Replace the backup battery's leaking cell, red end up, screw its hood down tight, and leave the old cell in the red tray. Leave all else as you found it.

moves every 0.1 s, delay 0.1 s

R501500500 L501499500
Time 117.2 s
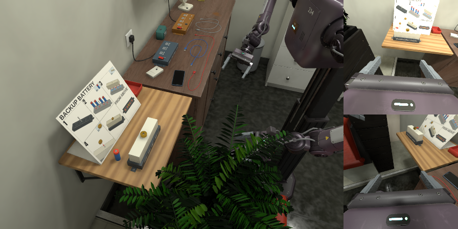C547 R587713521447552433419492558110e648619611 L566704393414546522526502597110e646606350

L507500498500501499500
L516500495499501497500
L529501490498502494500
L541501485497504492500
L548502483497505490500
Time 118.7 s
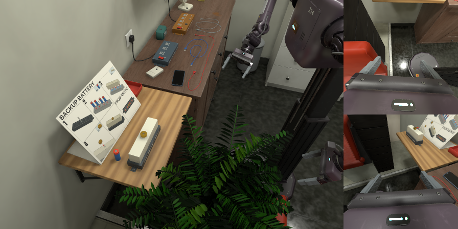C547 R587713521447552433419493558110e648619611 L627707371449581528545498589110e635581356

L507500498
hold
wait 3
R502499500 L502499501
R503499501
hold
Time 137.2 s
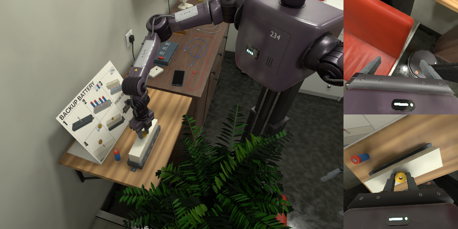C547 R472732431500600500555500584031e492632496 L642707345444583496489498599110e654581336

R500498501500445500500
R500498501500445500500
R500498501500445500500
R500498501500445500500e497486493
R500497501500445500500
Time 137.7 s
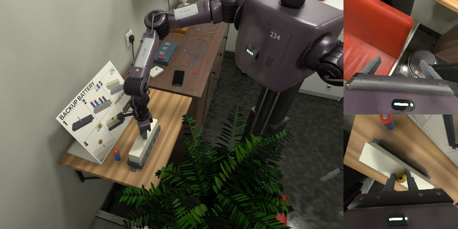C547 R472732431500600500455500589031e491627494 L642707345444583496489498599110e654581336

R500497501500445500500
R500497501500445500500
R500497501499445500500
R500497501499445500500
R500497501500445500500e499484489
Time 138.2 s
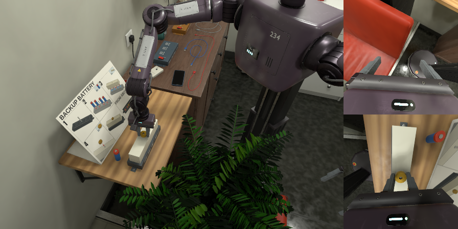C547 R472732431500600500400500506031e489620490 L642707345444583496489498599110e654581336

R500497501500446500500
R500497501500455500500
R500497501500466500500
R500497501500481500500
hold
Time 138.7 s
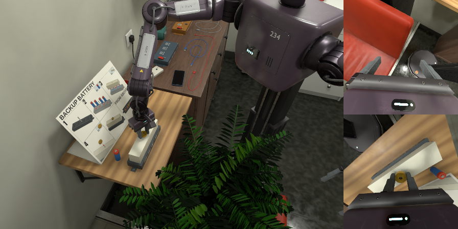C547 R472732431500600500427500431031e489614486 L642707345444583496489498599110e654581336

hold
R500497501500500500510
hold
hold
hold
hold
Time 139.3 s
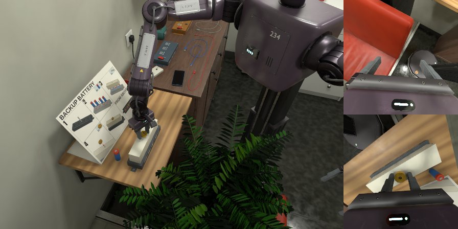C547 R472731431500600500429500430041e489613486 L642707345444583496489498599110e654581336

R502501503500500500500
R501501503500502500500
R501500503500513500500
R501499502500527500500
R501500502500541500500
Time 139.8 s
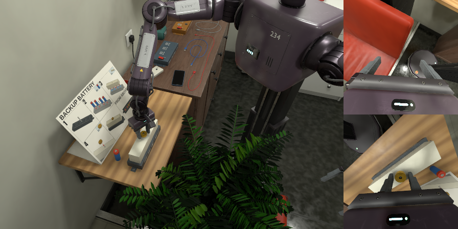C547 R472731431500600500420500440041e489613486 L642707345444583496489498599110e654581336

R500500501500550500500
R500500501500554500500
R500500502500555500500
R501500502500555500500
R501500502500555500500
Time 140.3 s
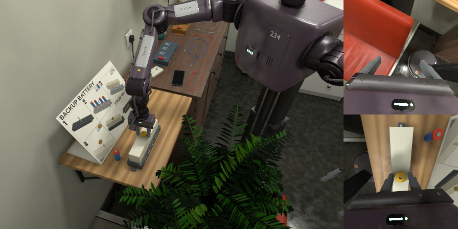C547 R472731431500600500405500532041e489620491 L642707345444583496489498599110e654581336

R500499502500555500500e502510504
R500499501500555500500
R501500500500555500500
R501500501500555500500
R500500502500555501500
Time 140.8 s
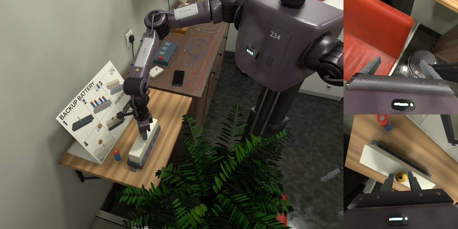C547 R472731431500600500480500598041e491627494 L642707345444583496489498599110e654581336

R500500502500555500500
R501500501500555500500e503508501
R501499501500555500500
R501499501500554500500
R500500502500555500500
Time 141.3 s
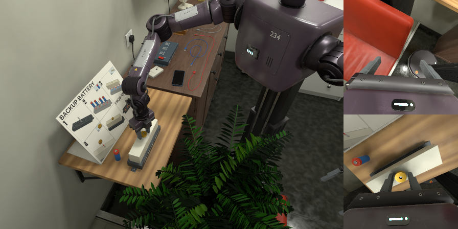C547 R472731431500600500575500566041e492632496 L642707345444583496489498599110e654581336

R500500502500555500500
R501500502500555500500
R501500501500555500500
R501500501500555500500e503507499
R500499501499555500500
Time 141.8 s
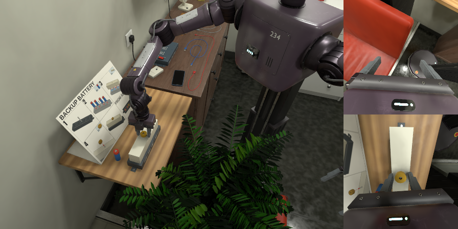C547 R472732431500600500595500468041e495639497 L642707345444583496489498599110e654581336

R500499501499554500500
R500500502500554500500
R501500501500553500500
R501500501500545499500
R500500501500535500500
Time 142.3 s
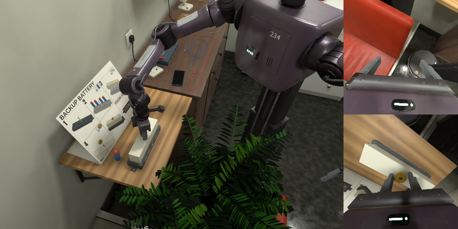C547 R472732431500600500524500403041e497643498 L642707345444583496489498599110e654581336

R500500502500519500500
R501499501499506500500
hold
R501499502500500500460
hold
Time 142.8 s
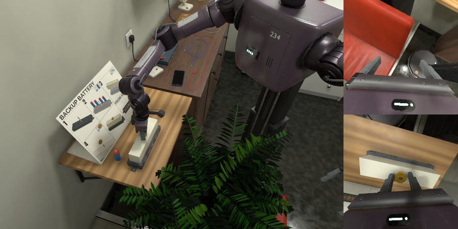C547 R472732431500600500499500400041e498645498 L642707345444583496489498599110e654581336

R500500501
hold
hold
hold
R500499501500497500500
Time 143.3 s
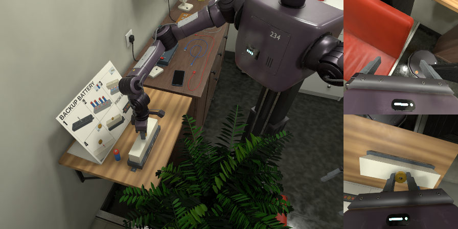C547 R472732431500600500499500400031e498645498 L642707345444583496489498599110e654581336

R500499501500486500500
R500499501500473500500e496492498
R500499501500460500500
R500499501500450500500
R500499501500446500500
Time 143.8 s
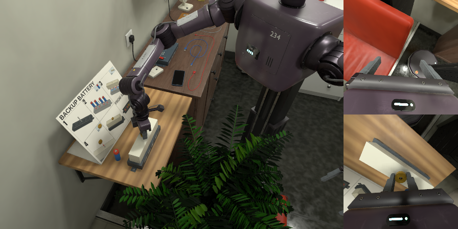C547 R472732431500600500546500411031e497643498 L642707345444583496489498599110e654581336

R500498501500445500500
R500498501500445500500
R501498501499445500500
R501498501499445500500e495489497
R501498501500445500500
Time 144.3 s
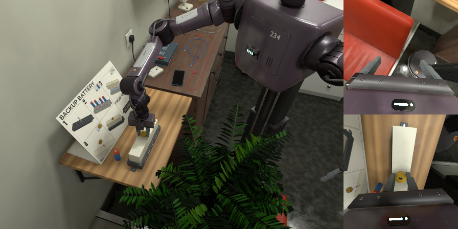C547 R472732431500600500600500495031e495638497 L642707345444583496489498599110e654581336

R501498501500445500500
R501498501500445500500
R501498501500445500500e495487494
R501498501499445500500
R501498501500445500500
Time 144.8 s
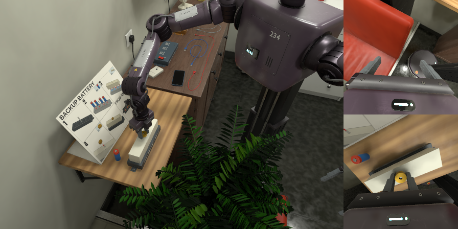C547 R472732431500600500555500584031e492632496 L642707345444583496489498599110e654581336

R501498501500445500500
R501498501499445500500
R501498501499445500500
R501497501500445500500
R501497501500445500500e497486492
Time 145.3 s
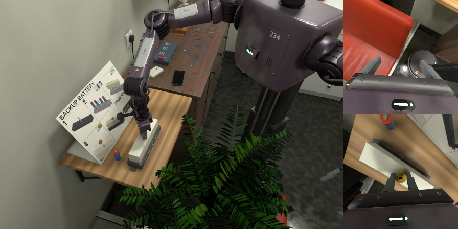C547 R472732431500600500455500589031e490627494 L642707345444583496489498599110e654581336

R501497501499445500500
R501497501499445500500
R501497501500445500500
R501497501500445500500
R501497501500445500500
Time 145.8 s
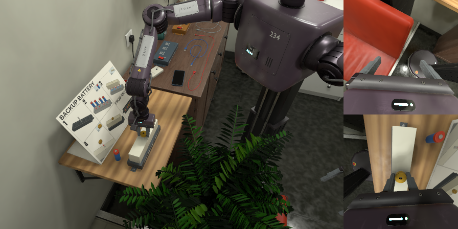C547 R472732431500600500400500506031e489620490 L642707345444583496489498599110e654581336

R500497501500446500500e499485488
R500497502500455500500
R500497502500466500500
R500497502500481500500
hold
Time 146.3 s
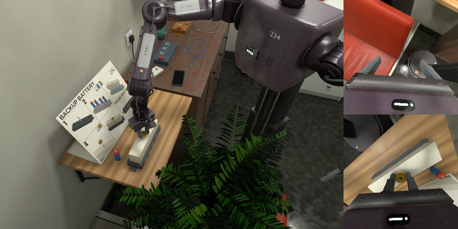C547 R472732431500600500428500431031e489614486 L642707345444583496489498599110e654581336

hold
R500497501500500500510
hold
hold
hold
R502500503500502500500
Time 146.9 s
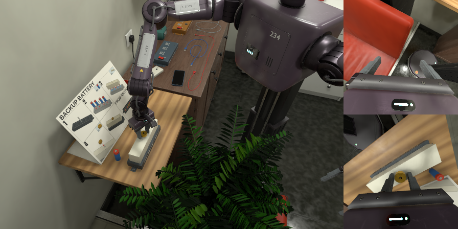C547 R472731431500600500429500429041e489613486 L642707345444583496489498599110e654581336

R501501503500514500500
R501500502500527500500
R500500502500540500500
R500500502500550500500
R501500501500554500500
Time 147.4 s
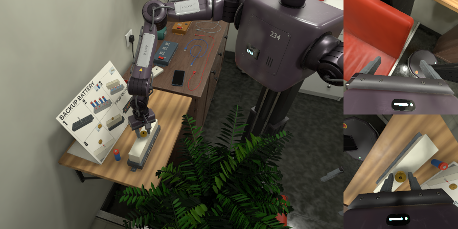C547 R472731431500600500408500461041e489616488 L642707345444583496489498599110e654581336

R501499501499555500500
R501500501499555500500
R500500502500555500500
R500500502500555500500e502511502
R500500501500555500500
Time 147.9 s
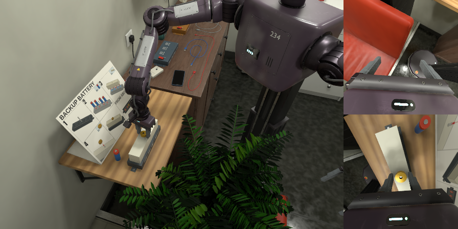C547 R472731431500600500420500560041e490623493 L642707345444583496489498599110e654581336

R500499501500555500500
R501499501500555500500
R501500502500555500500
R501500502500555500500
R500500501500555500500e503508501
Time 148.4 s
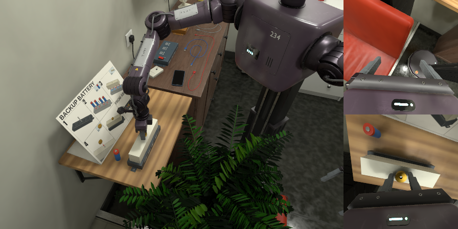C547 R472731431500600500511500599041e491630495 L642707345444583496489498599110e654581336

R500500501500555500500
R501500501500555500500
R501499501500554500500
R500499502500555500500
R501500501500555500500
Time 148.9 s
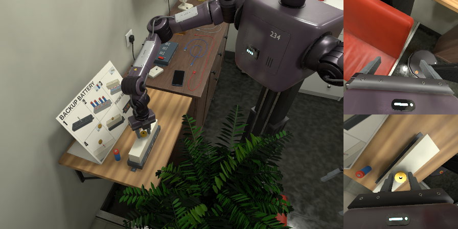C547 R472731431500600500592500540041e493635497 L642707345444583496489498599110e654581336

R501500501500555500500e504508501
R500500501499555500500
R500500502500555500500
R501500502500555499500
R500499501500555500500
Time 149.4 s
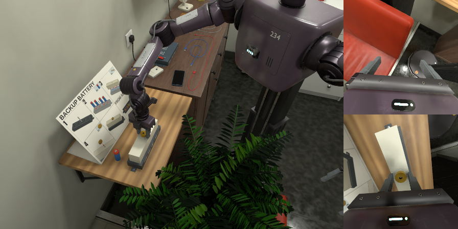C547 R472731431500600500581500441041e496640498 L642707345444583496489498599110e654581336

R500500502500553500500e503506499
R501500501500545500500
R500499501500534500500
R501500501500519500500
hold
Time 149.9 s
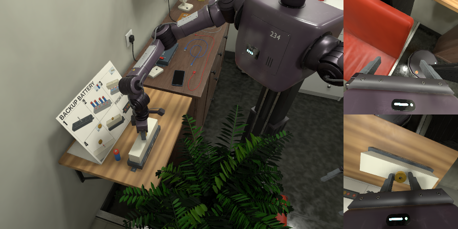C547 R472731431500600500505500400041e497644498 L642707345444583496489498599110e654581336

hold
R500499501499500500460
hold
hold
R501499502
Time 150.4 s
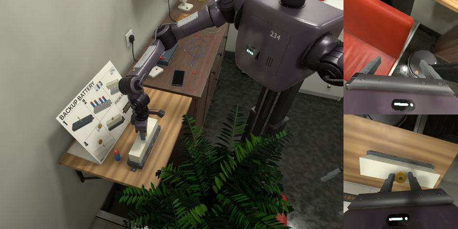C547 R472732431500600500499500400041e498645498 L642707345444583496489498599110e654581336

hold
hold
R500499501500497500500
R500499501500486500500
R500499501500473500500
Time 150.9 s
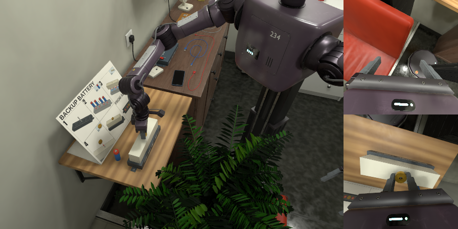C547 R472731431500600500501500400031e498644498 L642707345444583496489498599110e654581336

R500499501500460500500
R500499501500450501500
R500499501500446501500
R500499501500445500500
R500499501500445500500e494487497
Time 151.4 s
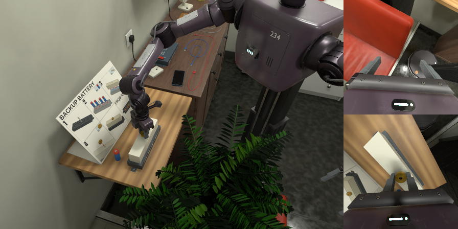C547 R472731431500600500571500429031e496641498 L642707345444583496489498599110e654581336

R500499501500445500500
R500499501500445500500
R501498501500445501500
R501498501499445500500
R501498501499445500500
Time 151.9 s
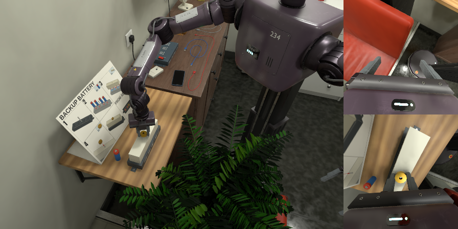C547 R472731431500600500597500526031e493636497 L642707345444583496489498599110e654581336

R501498501500445501500
R501498501500445501500e496488495
R501498501500445500500
R501498501500445500500
R501498501499445500500
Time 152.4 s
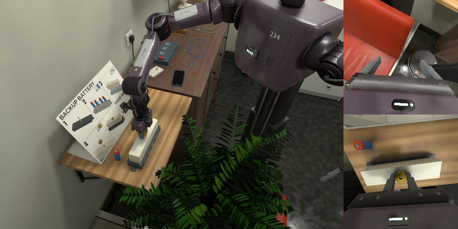C547 R472731431500600500526500596031e491630495 L642707345444583496489498599110e654581336

R501498501500445500500
R501498501500445500500e497486494
R501498501499445500500
R501498502500445500500
R501498502500445500500
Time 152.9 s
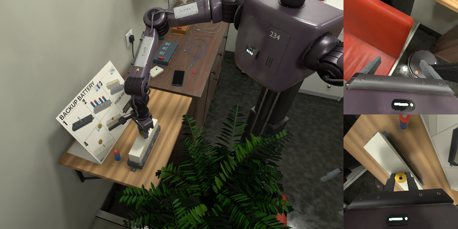C547 R472731431500600500430500571031e490624493 L642707345444583496489498599110e654581336

R501498502500445500500
R501497502500445500500
R501497502500445500500e498485488
R500497502500447500500
R500497502500455500500
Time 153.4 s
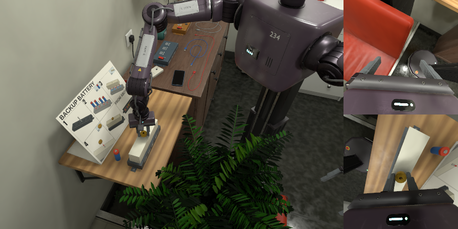C547 R472731431500600500403500475031e489617489 L642707345444583496489498599110e654581336

R500497502500466500500
R500497502500481500500
R500497502500493500500
hold
hold
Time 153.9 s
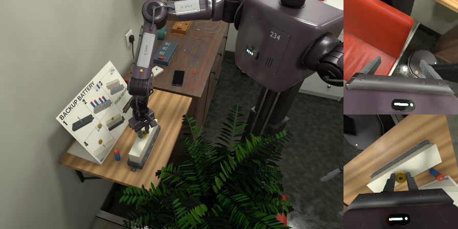C547 R472731431500600500429500429031e489613487 L642707345444583496489498599110e654581336

R500497502500501500510
hold
hold
hold
hold
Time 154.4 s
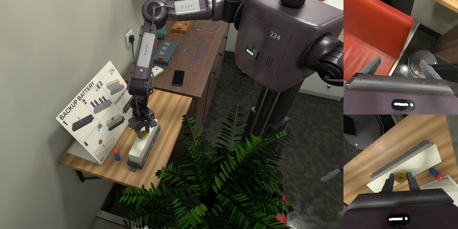C547 R472731431500600500429500430041e489613487 L642707345444583496489498599110e654581336

hold
R501501501500502500500
R501501501500513500500
R501500501500527500500
R500499501500541500500
